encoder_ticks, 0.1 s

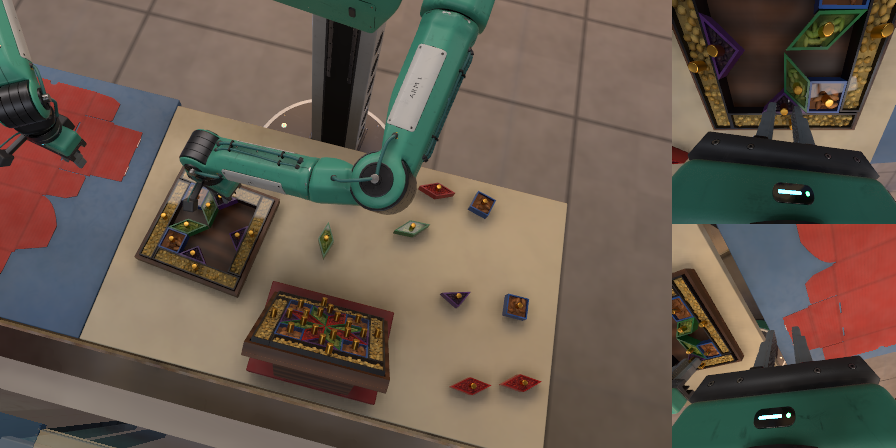R joints 83 66 -107 103 -98 68 -136, 531 -407 153, 0 0 -100, -8 -100 0, 24. L joints 68 1 -105 85 68 -74 80, 458 -113 52, 0 0 -100, -18 -98 0, 24. Torso joints 789. Base. Camera 806 247 1139, -33 -7 -94, -35 93 5
2997,2794,827,3216,930,2817,496,24,2816,2064,851,3018,2818,1211,2960,24,789,0,0,2048

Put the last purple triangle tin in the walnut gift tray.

2997,2794,826,3216,929,2817,497,24,2821,2069,854,3030,2819,1206,2964,24,789,0,0,2048
